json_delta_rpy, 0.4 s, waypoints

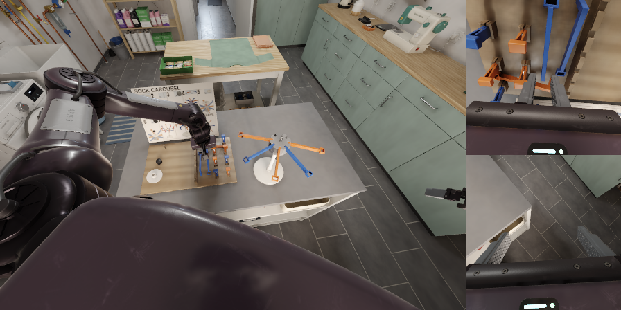R 430 -466 1224, 51 -23 -83, -12 -97 20, 110. L 491 321 948, 21 12 -97, -50 86 0, 24. Base. Head 22 57. Camera 119 25 1609, 50 20 -84, 37 -93 0

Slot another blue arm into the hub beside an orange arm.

{"right": {"position": {"x": 0.7, "y": 0.1, "z": -0.3}}, "left": {"position": {"x": 1.0, "y": 0.1, "z": -42.7}, "rotation": {"roll": 0.2, "pitch": -0.3, "yaw": 0.0}, "grip": 0.00}, "head": {"pan": 0.2, "tilt": 0.0}}
